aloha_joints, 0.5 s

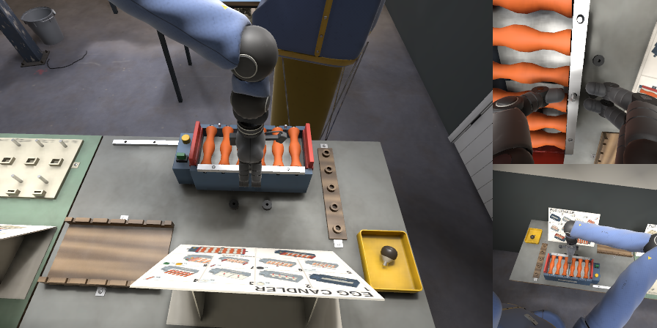R joints 107 23 -112 118 -70 7 165, 632 -26 936, -1 -1 -100, 95 31 -1, 32, tips 0 -28 159, 15 26 160, -15 26 160. Torso joints 697. Base. Camera 1013 112 1570, -52 -20 -83, -34 94 -2
[1.859, 0.401, -1.955, 2.052, -1.221, 0.116, 2.874, 0.21, 0.000, -0.028, 0.159, 0.015, 0.026, 0.160, -0.015, 0.026, 0.160, 0.697, 0.000, 0.000, 0.000]

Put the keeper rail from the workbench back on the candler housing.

[1.968, 0.457, -1.938, 2.103, -1.238, 0.213, 2.497, 0.21, 0.000, -0.028, 0.159, 0.015, 0.026, 0.160, -0.015, 0.026, 0.160, 0.697, 0.000, 0.000, 0.000]
